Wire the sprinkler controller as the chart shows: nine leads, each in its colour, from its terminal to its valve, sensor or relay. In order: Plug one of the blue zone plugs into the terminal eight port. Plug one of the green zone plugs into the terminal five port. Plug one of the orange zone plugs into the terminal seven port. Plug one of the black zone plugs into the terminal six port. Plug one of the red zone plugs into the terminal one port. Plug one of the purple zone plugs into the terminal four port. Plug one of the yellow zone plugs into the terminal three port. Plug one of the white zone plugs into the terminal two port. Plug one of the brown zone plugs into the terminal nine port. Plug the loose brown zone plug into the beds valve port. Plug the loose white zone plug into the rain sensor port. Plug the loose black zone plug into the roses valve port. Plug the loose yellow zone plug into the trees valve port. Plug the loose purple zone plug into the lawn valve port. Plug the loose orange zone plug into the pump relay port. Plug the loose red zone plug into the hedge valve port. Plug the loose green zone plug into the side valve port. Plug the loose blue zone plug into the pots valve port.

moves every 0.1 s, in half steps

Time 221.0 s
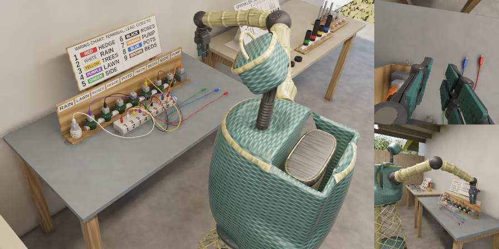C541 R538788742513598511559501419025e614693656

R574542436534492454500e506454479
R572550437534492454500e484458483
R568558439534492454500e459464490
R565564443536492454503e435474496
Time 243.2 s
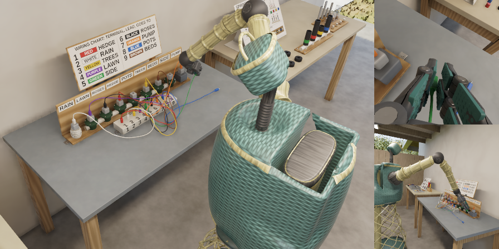C541 R530807728530573561590500455012e582680650

R480442504466500518500e581492502
R476444502466502518500e571504505
R474444503464504518500e557512508
R472446505466506518500e543520512
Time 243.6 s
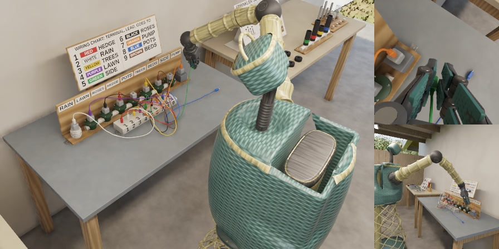C541 R524795728520590539589500454012e598680651

R468450505466510518500e527526513
R464454506468512517500e511530513
R459456508468514519500
R455460509470516519500
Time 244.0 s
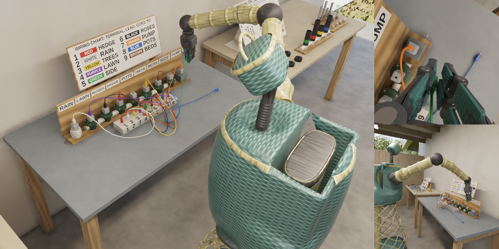C541 R516785730509598515584500445012e601686653

R451464509472518519500
R447474509474522521500
R445484510476524520500
R447498511478524520500
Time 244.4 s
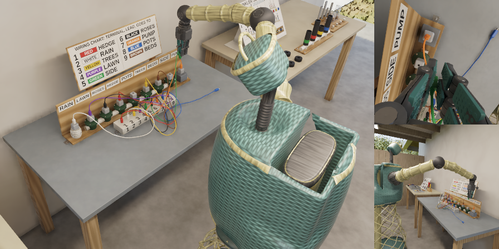C541 R505781733496600495574500433012e594692656

R447512511480526520500
R453528509482528520500
R460540506486528520500
R472550503490526517500
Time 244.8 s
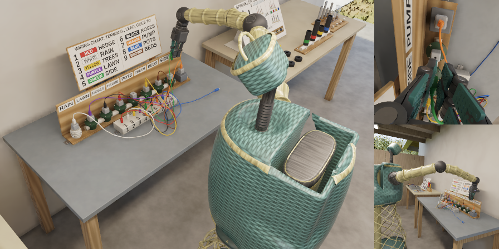C541 R496787735480597485559500419012e588701659

R482554502493522513500
R492556501495514509500
R496552498498506504500
R500538498500502502500e507522505
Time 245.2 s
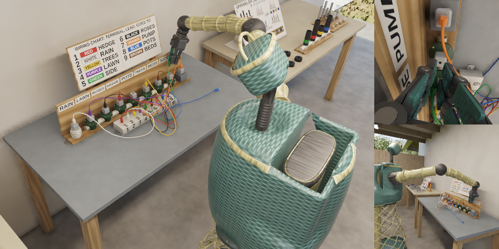C541 R494799735474595484552500415012e587708661

R500520498
R500508498
hold
hold
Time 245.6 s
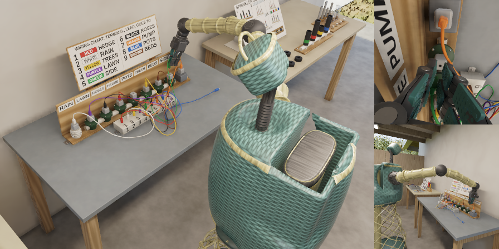C541 R494801735473595484552500414012e588710661

hold
R502502496
R503506494
R503512492
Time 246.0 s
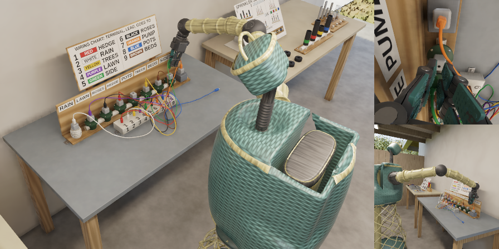C541 R494802735474595484552500415012e588710661

R505516491
R505520493
R503522494
R502522496
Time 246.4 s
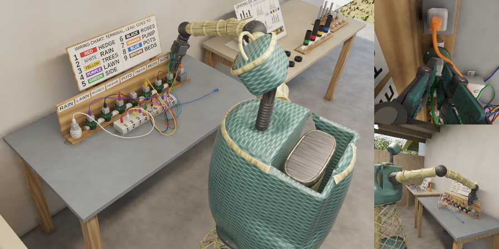C541 R495807733474595484552500415012e589711662

R500520496
R500518498
R500518498
R500520498
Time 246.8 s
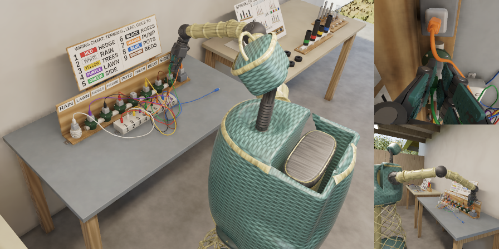C541 R495810733473595484552500415012e589713662

R500522498
R500522498
R500522498
hold
hold
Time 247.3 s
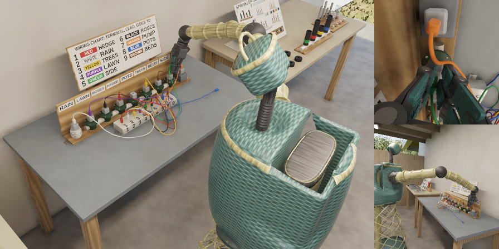C541 R495811733472595484552501414012e588714662

R500510498
R500504498
R500500498
R500498498500500498510
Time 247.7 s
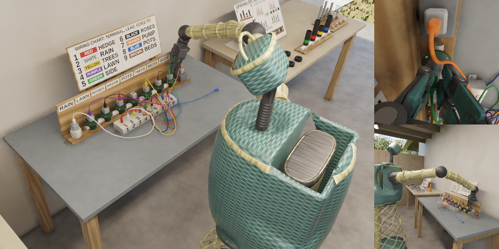C541 R495811733473595484552500415012e588713662

R500496498
hold
hold
R500498498
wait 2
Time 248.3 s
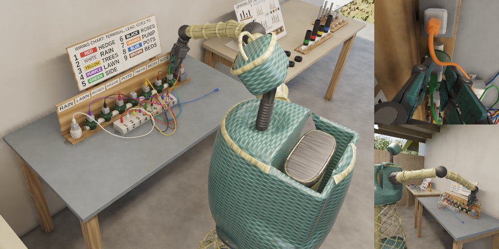C541 R495811733473595484552500415022e588713662

R504488502
R508472503
R517450508502500500500
R527432511504500496500
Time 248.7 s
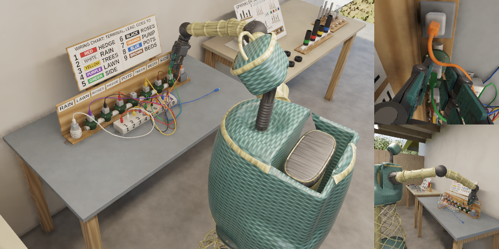C541 R496807734473595484552500414022e590710661

R541418510509498485500e523450488
R553416507516498474503e520438484
R570432499524496461500e516422476
R585458489529496453500
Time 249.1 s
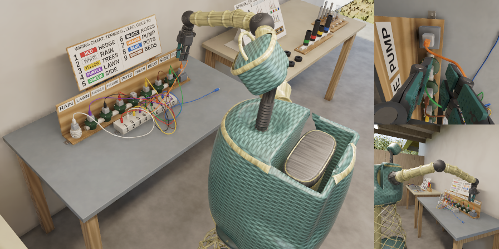C541 R508790736490599495553501415025e596697658

R594488479533494448500
R600514474535494444500
R600536470535496444500e465432467
R594550471537496444500e443448472
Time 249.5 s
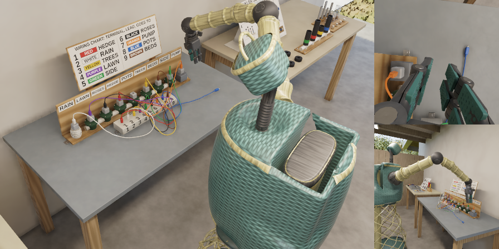C541 R529792731527594519556501417025e594681651

R587560469537494444500e415462474
R581566470537494446503e389480477
R573576471537494446500e365508481
R566582473539494448500e352540487
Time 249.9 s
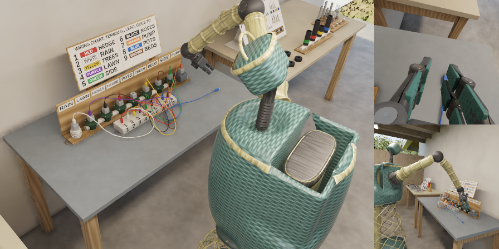C541 R545804726554573541559501420028e574677646

R556584478537496452500e353570493
R546584481532496457500e365592495
R533574487523496468500e398594500
R519560490516498478500e430580501
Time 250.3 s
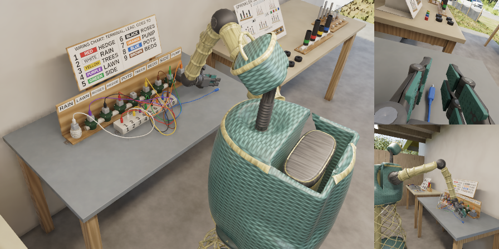C541 R557821722572540557562500422028e547693646

R509538493509498489500e462552502
R502522496504498496500e484528502
hold
hold
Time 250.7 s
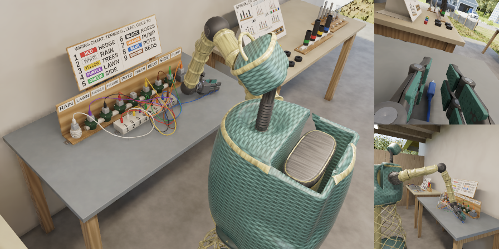C541 R558829721574531560563500423028e542701646

hold
R502504498
R502506498
R500510500
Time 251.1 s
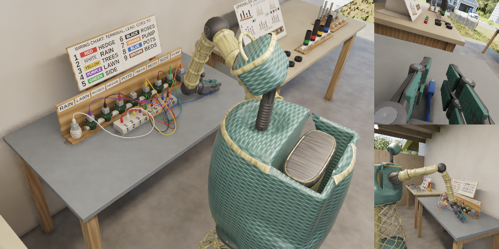C541 R558829721574531560563500423028e542701646

R500514500500502500500
R500516498
R500514498
R500510500
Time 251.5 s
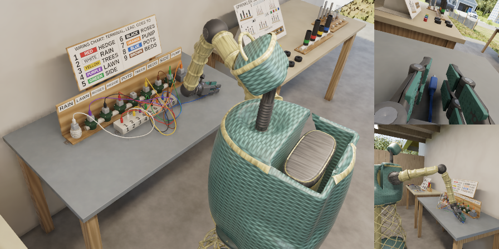C541 R558833721574531559563500422028e541704646

hold
R500502498
R500500498500500500472
hold
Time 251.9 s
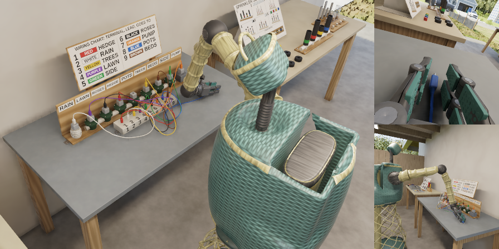C541 R559834721574531559563500422026e540705647

hold
hold
hold
hold
R498490498
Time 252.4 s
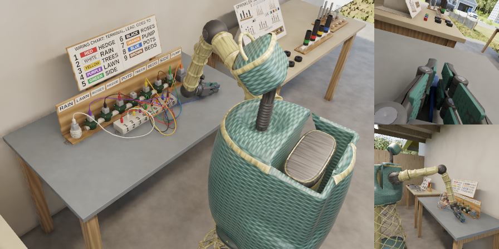C541 R559834721574531559563500422012e540705647

R496478496498500502500
R491458493495500509500e528450497
R483438490489502513500e546426495
R472420485484502520500e563406492
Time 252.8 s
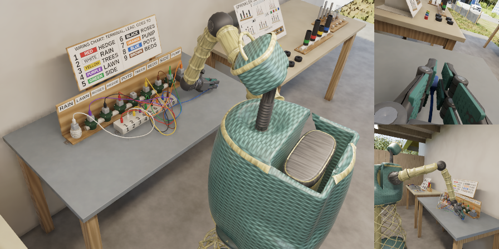C541 R556824720572540557562500422012e546695646

R460410482482504524500e575400486
R449410477480504526500e579408484
R439416476479504526500e575422484
R429422475479504526500e569438487
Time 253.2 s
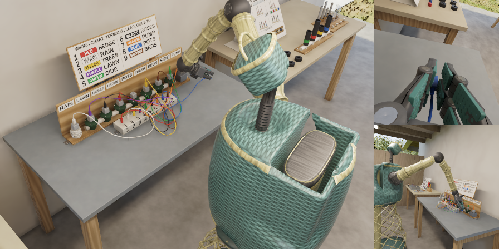C541 R544805715563561548561500420012e562675642

R421430474479504526500e561454490
R415438472479504528500e554468493
R411444471479504528500e546480497
R406450469479502528500e536490502
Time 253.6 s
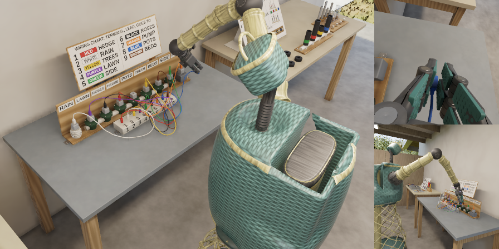C541 R526792709550579536559500419012e573668641

R402456470481502528500e527498505
R400460470481504528500e519506508
R399466470479504528500
R396472468479502530500
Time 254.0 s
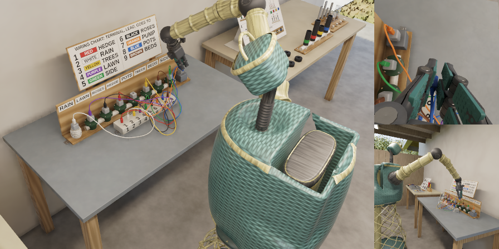C541 R505784703533592523557500418012e577668642

R394478466479502530500
R394482466479504530500e494528517
R392486469481504530500e490534519
R392494469481504530500e486536518
